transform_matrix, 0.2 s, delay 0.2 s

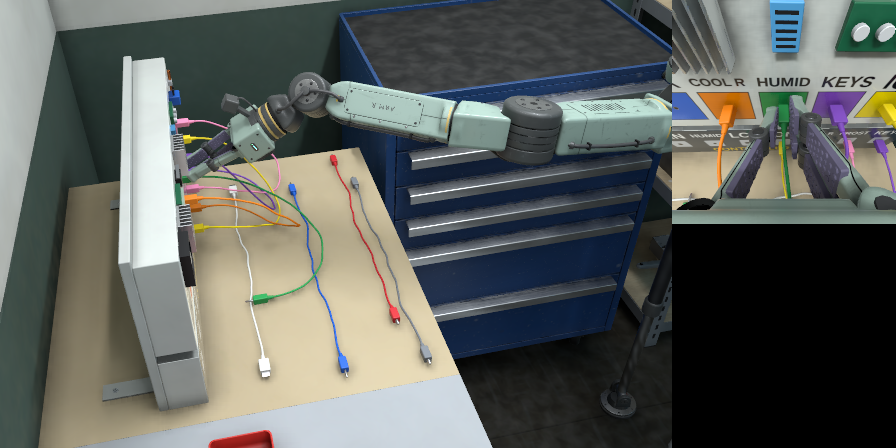R 1113 105 181, 85 17 -50, 21 -98 2, 12. Base. Camera 815 1185 914, 4 -78 -62, -100 -3 -3
matrix: 0.482 0.206 0.852 1.113 0.120 -0.978 0.169 0.105 0.868 0.021 -0.496 0.181; gripper: 0.012
base: 0.000 0.000 0.000

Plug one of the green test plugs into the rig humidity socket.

matrix: 0.477 0.206 0.855 1.112 0.125 -0.978 0.166 0.103 0.870 0.028 -0.492 0.181; gripper: 0.000
base: 0.001 0.000 0.000
